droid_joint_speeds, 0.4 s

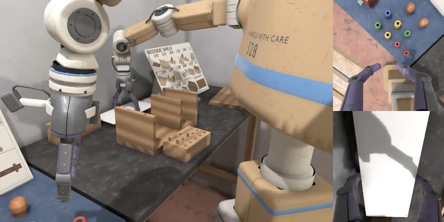R joints 85 54 -122 43 -60 23 -47, 383 -608 21, 0 -1 -100, -69 72 0, 126, tips 0 -72 146, 0 71 146. L joints 110 6 -114 72 -70 15 -113, 501 137 186, 17 0 -99, 0 -100 0, 34, tips 0 26 146, 0 -25 147. Torso joints 504. Base. Camera 418 495 430, -18 -92 -36, -98 20 0

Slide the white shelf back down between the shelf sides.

[0.05, 0.04, 0.01, 0.06, -0.04, -0.03, 0.00, 0.14, 0.000, 0.027, 0.004, 0.000, -0.035, 0.011, 0.00, 0.00, 0.00, 0.00, 0.00, 0.00, 0.00, 0.73, 0.000, 0.000, 0.000, 0.000, 0.000, 0.000, 0.000, 0.000, 0.000, 0.000]
